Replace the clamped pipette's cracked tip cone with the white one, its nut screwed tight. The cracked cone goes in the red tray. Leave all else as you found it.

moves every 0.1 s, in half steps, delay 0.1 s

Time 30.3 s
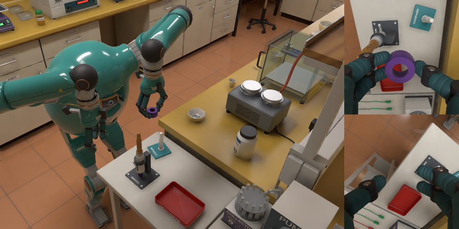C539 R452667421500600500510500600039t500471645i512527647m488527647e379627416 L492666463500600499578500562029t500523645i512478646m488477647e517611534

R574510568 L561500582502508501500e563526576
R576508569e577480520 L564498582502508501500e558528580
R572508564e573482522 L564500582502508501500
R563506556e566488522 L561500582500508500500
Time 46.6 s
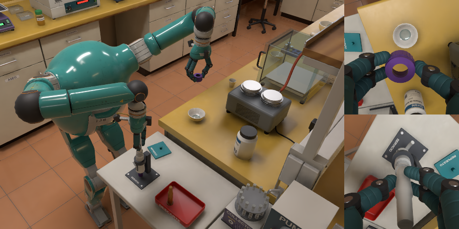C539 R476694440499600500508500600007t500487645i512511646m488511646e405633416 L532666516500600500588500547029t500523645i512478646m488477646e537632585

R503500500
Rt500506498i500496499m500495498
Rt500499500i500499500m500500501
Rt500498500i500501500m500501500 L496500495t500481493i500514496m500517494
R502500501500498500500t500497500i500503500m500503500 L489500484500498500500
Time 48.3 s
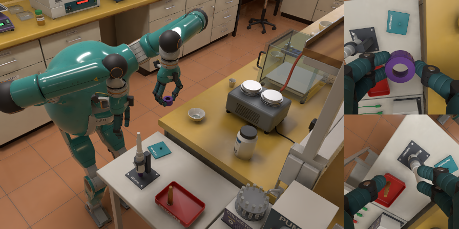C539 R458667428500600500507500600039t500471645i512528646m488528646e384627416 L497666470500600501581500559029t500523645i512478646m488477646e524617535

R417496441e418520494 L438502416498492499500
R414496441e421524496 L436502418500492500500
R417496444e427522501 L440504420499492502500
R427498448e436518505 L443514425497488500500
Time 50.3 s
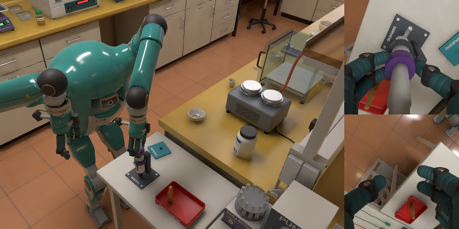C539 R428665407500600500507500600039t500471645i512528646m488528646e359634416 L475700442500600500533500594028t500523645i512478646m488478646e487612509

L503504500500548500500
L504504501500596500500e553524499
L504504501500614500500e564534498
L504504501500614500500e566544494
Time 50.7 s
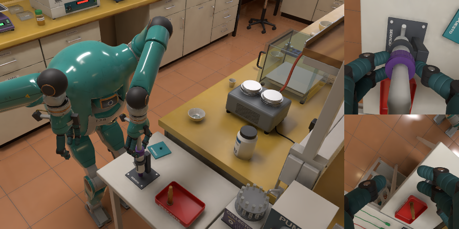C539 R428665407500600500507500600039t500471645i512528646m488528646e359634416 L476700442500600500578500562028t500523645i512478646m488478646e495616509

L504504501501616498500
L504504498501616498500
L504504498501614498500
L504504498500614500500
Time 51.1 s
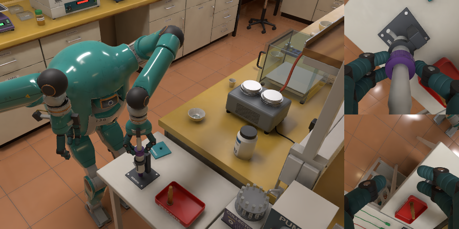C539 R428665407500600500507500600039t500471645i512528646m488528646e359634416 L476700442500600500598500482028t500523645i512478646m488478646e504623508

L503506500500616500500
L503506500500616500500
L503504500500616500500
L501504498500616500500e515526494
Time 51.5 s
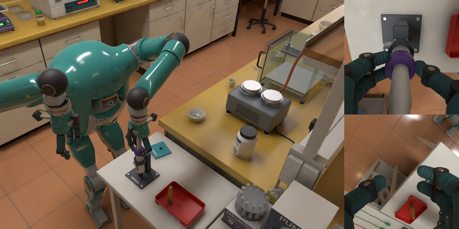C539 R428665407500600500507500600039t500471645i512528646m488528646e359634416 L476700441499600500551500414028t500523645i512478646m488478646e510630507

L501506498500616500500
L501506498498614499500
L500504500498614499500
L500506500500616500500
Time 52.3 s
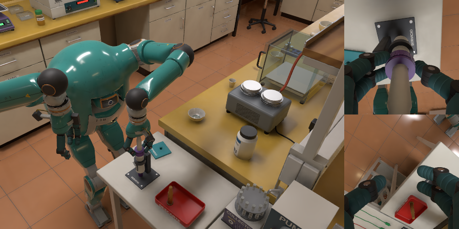C539 R428665407500600500507500600039t500471645i512528646m488528646e359634416 L475700441500600500404500472028t500523645i512478646m488478646e514639504

L500506503499616502500
L500506503500616500500e508520499
L500506503500614500500
L500506503500616500500
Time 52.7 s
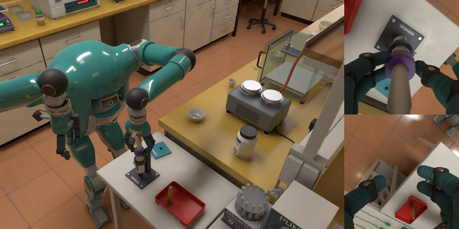C539 R428665407500600500507500600039t500471645i512528646m488528646e359634416 L475700441500600500416500554028t500523645i512478646m488478646e516643504

L500506503500616500500
L500506503502614501500e506516499
L502506504502614501500
L502506504502614501500
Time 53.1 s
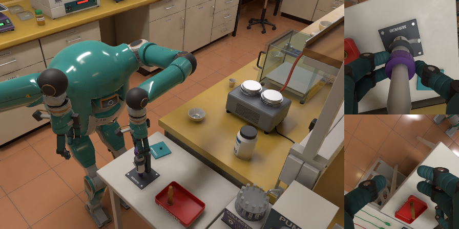C539 R428665407500600500507500600039t500471645i512528646m488528646e359634416 L475700442500600500486500599028t500523645i512478646m488478646e517647504

L503506502500616500500
L503506502500608500500t500485495i500512497m500512497
L502504504502568501500t500495499i500504499m500504499
L500506503502524501500t500501500i500499500m500499500
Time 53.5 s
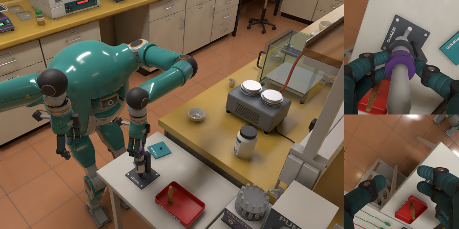C539 R428665407500600500507500600039t500471645i512528646m488528646e359634416 L476700442500600500544500590029t500523645i512477647m488477646e518650503

Lt500502500i500498500m500498500
L502504501501492498500t500503500i500497500m500497500
L503502500501452498500t500504500i500496500m500497500
L501502498501410498500t500505500i500496500m500496500e499486502
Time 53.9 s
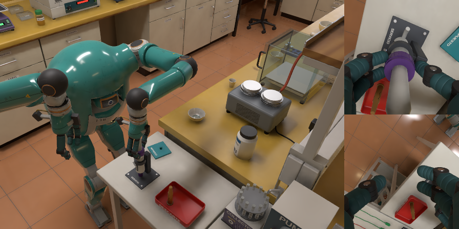C539 R428665407500600500507500600039t500471645i512528646m488528646e359634416 L475701442500600500531500595036t500527646i512474647m488473646e517650503

L501500498500392500500t500503500m500497500
L501500498500388500500m500499500
L501500498500386500500e496484502
L501500498501384498500
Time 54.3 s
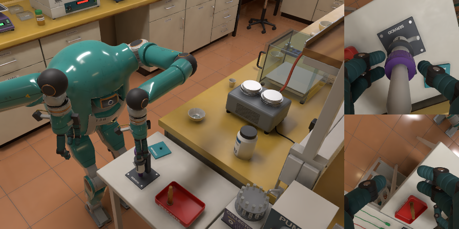C539 R428665407499600500507500600039t500471645i512528646m488528646e359634416 L476701442500600500441500581042t500529646i512471647m488471646e517646504

L500500500500386500500
L500500500500388500500e496482505
L501500498500386500500
L500500497500386500500
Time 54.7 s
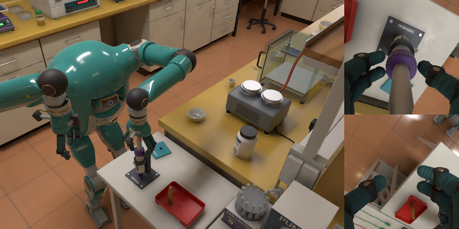C539 R428665407500600500507500600039t500471645i512528646m488528646e359634416 L476701442500600500402500519042t500529646i512471647m488471646e516642504

L500500500500386500500e492476504
L500500500500388500500
L500500500502388501500
L501500498502388501500
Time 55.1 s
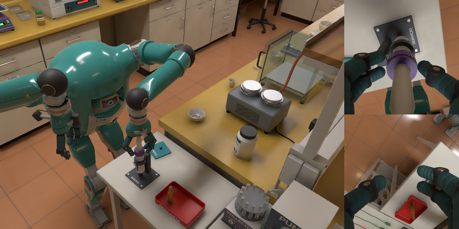C539 R428665407500600500507500600039t500471645i512528646m488528646e359634416 L476701442499600500429500430042t500529646i512471647m488471646e514638505

L501500498501388498500
L500500500501388498500e486476502
L500498500500388500500
L500498500500386500500
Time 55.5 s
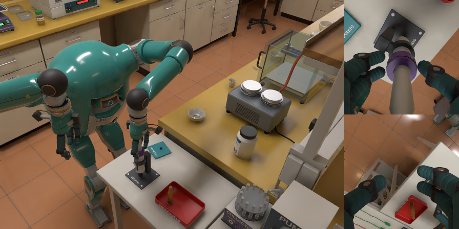C539 R428665407500600500507500600039t500471645i512528646m488528646e359634416 L476700441500600500495500400042t500529646i512471647m488471646e512633506

L500500500500386500500e484472505
L500500500500388500500
L500498500500386500500
L502500501500386500500
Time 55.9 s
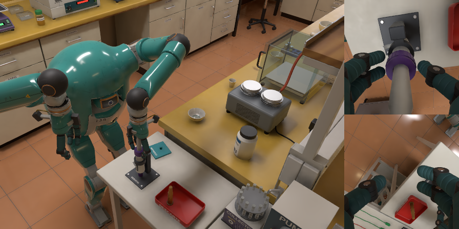C539 R428665407500600500507500600039t500471645i512528646m488528646e359634416 L476700441500600500573500431042t500529646i512471647m488471646e508628507

L503500500500388500500
L500498500502388501500e473472503
L500498500502386501500
L500498500501388498500
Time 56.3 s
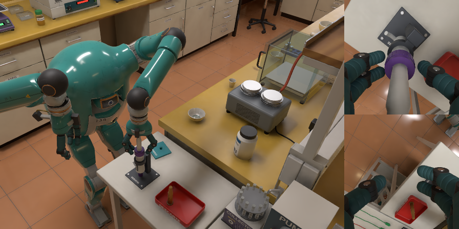C539 R428665407500600500507500600039t500471645i512528646m488528646e359634416 L476700442500600500599500510042t500529646i512471647m488471646e503622508

L500500500501388498500
L500500500500392500500
L499500502500406500500
L499498502500422500500e470478503
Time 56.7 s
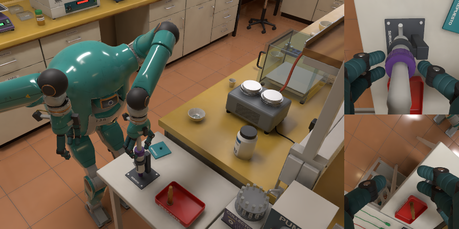C539 R428665407500600500507500600039t500471645i512528646m488528646e359634416 L476700442500600501563500578042t500529646i512471647m488471646e497617508

L499500502500432500500t500498500i500502500m500501500e436466502
L500500500500454500500t500495500i500505500m500510500e433468503
L501498498498480499500t500495500i500505500
Lt500495500i500505500m500505500
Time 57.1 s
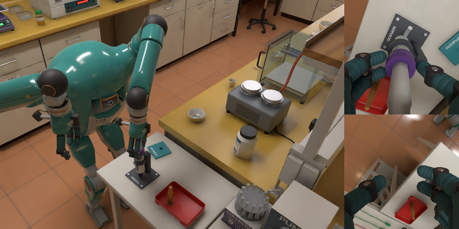C539 R428665407500600500507500600039t500471645i512528646m488528646e359634416 L476700442500600500532500595033t500526646i512475647m488477647e486612509

Lt500499500i500505500m500500499
Lt500497499i500501499m500502499
Lt500487496i500509497m500511497
L500500500500502500500t500480492i500514495m500516495
L500500500500536500500t500481493i500514496
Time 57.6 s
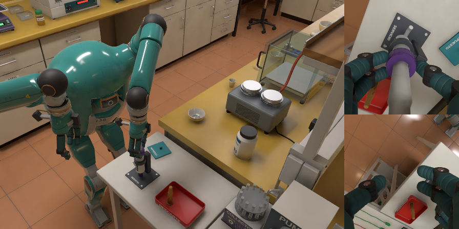C539 R428665407500600500507500600039t500471645i512528646m488528646e359634416 L476700442500600500532500595030t500524645i512476646m488478646e487612509

L500500500502580501500i500514496m500514496e544520498
L500500500502606501500i500515496e565534496
L500502500500612500500t500480493i500516495m500516495e564540498
L500502500500612500500t500479492i500518495m500517495
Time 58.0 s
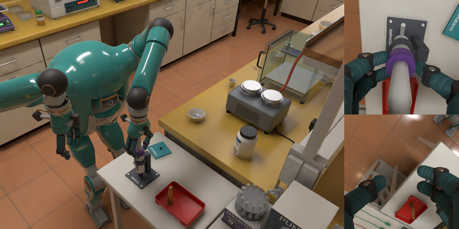C539 R428666407499600500507500600039t500471645i512528646m488528646e359634416 L476700441500600500586500550029t500523645i512477646m488479646e498618508

L500500500500614500500t500477491i500519494m500518494
L500500500500614500500t500478491
R500500500 L500502503500614500500
L500502503500614500500t500479492i500518494m500517494
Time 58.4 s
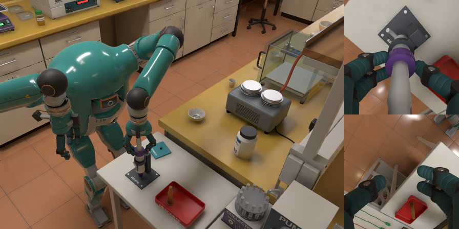C539 R428665407500600500507500600039t500471645i512528646m488528646e359634416 L476700441499600500598501478028t500523645i512477646m488479646e505624507

L500502503501614498500
L500502503501612498500e515520496
L502502504500612500500
L503502502500614500500
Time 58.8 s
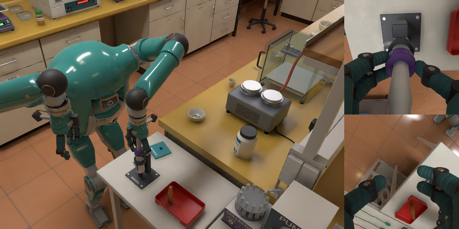C539 R428665406500600500507500600039t500471645i512528646m488528646e359634416 L475700441500600501546501411029t500523645i512477646m488479646e509630506

L503502502500612500500
L503502502498612499500
L503502502497612500500e514518501
L503502502500614500500
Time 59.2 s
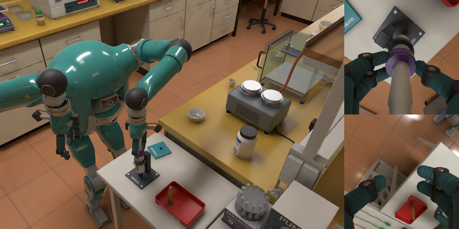C539 R428665407500600500507500600039t500471645i512528646m488528646e359634416 L475700441500600500454500411028t500523645i512477646m488479646e512635506

L504502501500614500500
L504502501500612500500
L504502501500612500500
L503502500500614500500t500479492i500516495m500515495e508518499
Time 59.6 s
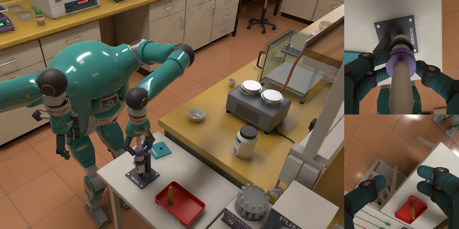C539 R428665407500600500507500600039t500471645i512528646m488528646e359634416 L475700442500600501403500477028t500524645i512477646m488480646e515640505

L503502500499612502500
L503502500499612502500
L503502500500614500500e505518496
L501502498500614500500
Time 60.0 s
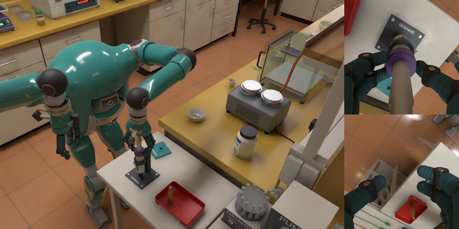C539 R428665407500600500507500600039t500471645i512528646m488528646e359634416 L476700442500600500413500549028t500524645i512477646m488480646e516644504

L501502498500614500500
L500502500499614502500e504514498
L500502500500614503500
L500502500500614500500
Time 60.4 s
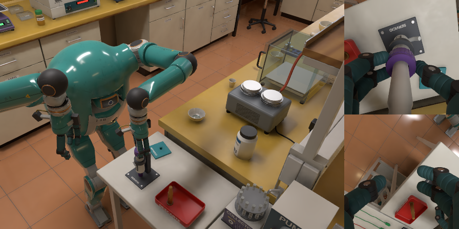C539 R428666407499600500507500600039t500471645i512528646m488528646e359634416 L476700442500600500480500598028t500523645i512477646m488479646e517648504

L500502500500612500500t500482493i500515495m500514496
L499502502500580500500t500492497i500507498m500506498
Lt500501500i500499500m500499500
Lt500502500i500499500m500499500
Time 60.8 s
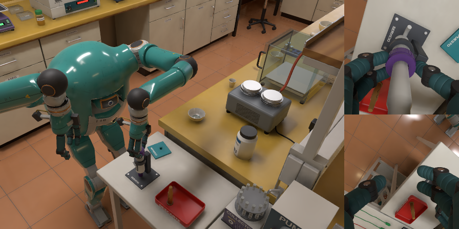C539 R428665406500600500507500600039t500471645i512528646m488528646e359634416 L476700441500600500545500589030t500524645i512476646m488478646e518650503

Lt500503500i500498500m500498500
L499502502502466501500t500504500i500497500m500497500
L496502502503420500500t500504500i500496500m500495500e493484502
L497500500501396498500i500497500m500495500
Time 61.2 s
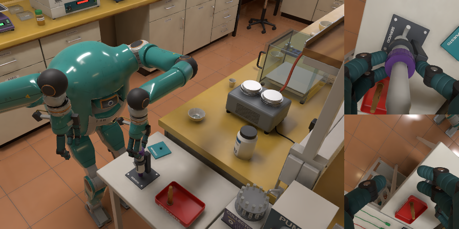C539 R428665407500600500507500600039t500471645i512528646m488528646e359634416 L476701442500600500529500596037t500528645i512473646m488475647e517649503

L498500499500390500500i500499500m500497500
L500500500500388500500
L500500500501388498500
L498500499500388500500e495480504
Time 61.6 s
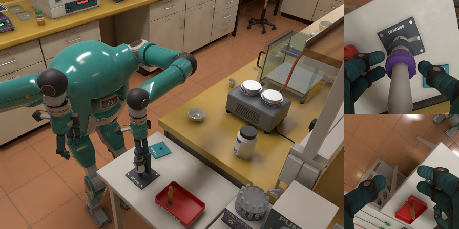C539 R428665407499600500507500600039t500471645i512528646m488528646e359634416 L476700442500600500449500586042t500530645i512471646m488471647e516646504

L500500497500388500500
L500498500500390500500
L500500500500390500500
L501500498501388498500e494480505
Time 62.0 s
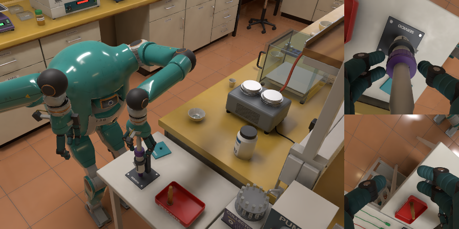C539 R428665407500600500507500600039t500471645i512528646m488528646e359634416 L475700442500600500402500519042t500530645i512471646m488471647e516642505

L501500498501388498500
L500500500500388500500
L500500500500390500500e491476506
L500498500500392500500
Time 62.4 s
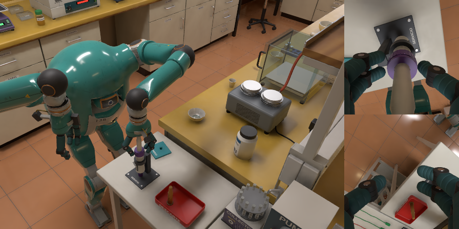C539 R428665407500600500507500600039t500471645i512528646m488528646e359634416 L476700441500600500421500439042t500530645i512471646m488471647e514637505

L500498497500392500500
L501500498500388500500
L502500501500390500500e488474506
L502500501500388500500
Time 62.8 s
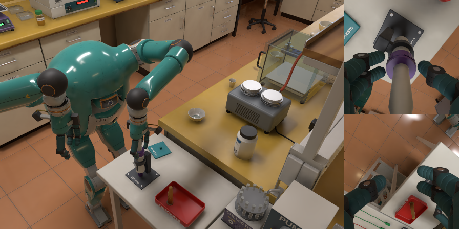C539 R428665407500600500507500600039t500471645i512528646m488528646e359634416 L476700441500600500503500400042t500530645i512471646m488471647e511632506

L500500500500390500500
L500500500502390501500
L500498500502390501500
L502498501501388498500e475470504
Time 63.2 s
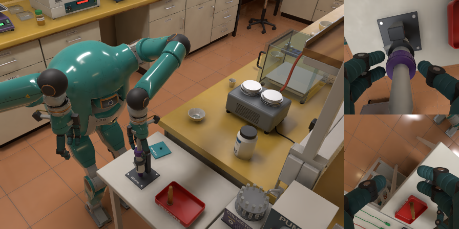C539 R428665407500600500507500600039t500471645i512528646m488528646e359634416 L476700441499600500569501427042t500530645i512471646m488471647e508627507

L500498500501390498500
L500500500500390500500
L500500500500390500500
L500500500500390500500
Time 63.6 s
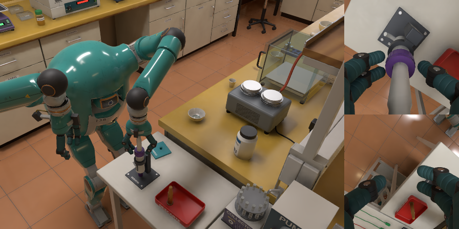C539 R428665407500600500507500600039t500471645i512528646m488528646e359634416 L476700442500600500600500503042t500530645i512471646m488471647e503622508

L500498500500388500500e468472503
L499498502500390500500
L499498502500392500500t500499500i500501500m500502500
L500500500500422500500t500495500i500510500m500505500
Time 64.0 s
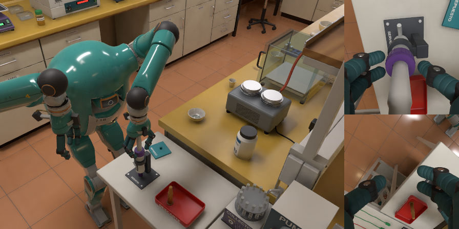C539 R428665407500600500507500600039t500471645i512528646m488528646e359634416 L476700442500600500557500582042t500530645i512471646m488471647e495616508

Li500505500
Lt500495500i500505500m500505500
L502502501500500500500t500501500i500499500m500505500
Lt500501500m500505500
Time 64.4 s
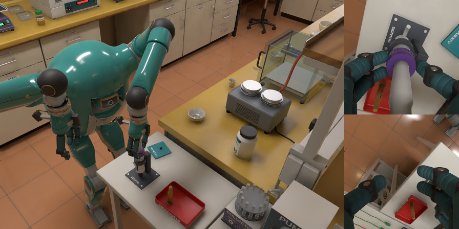C539 R428665407500600500507500600039t500471645i512528646m488528646e359634416 L476700442500600500545500589033t500526646i512476647m488476647e494615508

Lt500492497i500507498m500505498
L500500500500502500500t500481494i500515496m500512496
L502500501500534500500m500512496
L502500501500578500500t500482494i500515496m500513496
